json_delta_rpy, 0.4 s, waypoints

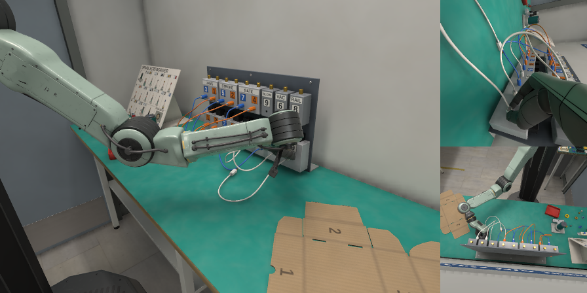R 794 -3 821, 70 29 -65, -39 92 0, 0, tips 19 43 148, 22 68 150, 8 54 76, -14 52 68. Base. Camera 447 -682 1194, 18 90 -41, 98 -21 -5

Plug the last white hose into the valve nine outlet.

{"arm": {"position": {"x": -2.0, "y": -1.5, "z": -0.1}, "grip": 0.01, "thumb": {"thumb_x": 0.9, "thumb_y": -1.6, "thumb_z": 0.1}, "index": {"index_x": 0.0, "index_y": 0.6, "index_z": -0.5}, "middle": {"middle_x": -0.1, "middle_y": -0.2, "middle_z": 0.6}, "ring": {"ring_x": 0.0, "ring_y": -0.2, "ring_z": 0.6}}, "base": {"forward": -0.3, "left": 0.0, "turn_left": 0.0}}
